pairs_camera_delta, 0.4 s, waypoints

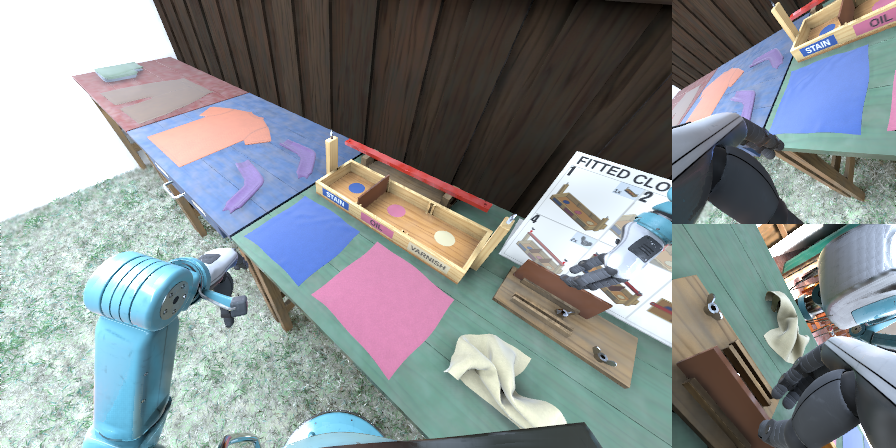R 521 112 526, -24 45 86, -71 52 -47, 24, tips 15 27 124, 21 66 126, 4 67 126. L -194 128 466, 0 69 72, 8 72 -69, 96, tips 15 12 123, 21 -106 124, 4 -106 125. Base. Head -5 48. Camera 1370, 0 -67 -74

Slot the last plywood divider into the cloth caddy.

R: position x=-1 y=+42 z=+45 grip=-1 index index_x=+1 index_y=+0 index_z=+0 middle middle_x=+0 middle_y=+0 middle_z=+0 | L: position x=+0 y=+0 z=+0 | base forward=+0 left=+0 turn_left=+0.0
